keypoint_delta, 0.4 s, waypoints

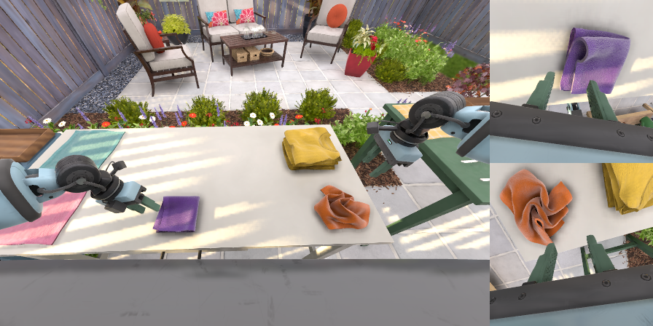R 403 422 322, -9 100 1, 5 -1 100, 47. L -309 506 217, 33 94 0, 94 -33 -2, 50. Base. Head 0 52. Camera 1361, 0 78 62, 100 0 0

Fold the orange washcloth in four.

R500500500 L501493500496503500495500500 E501500
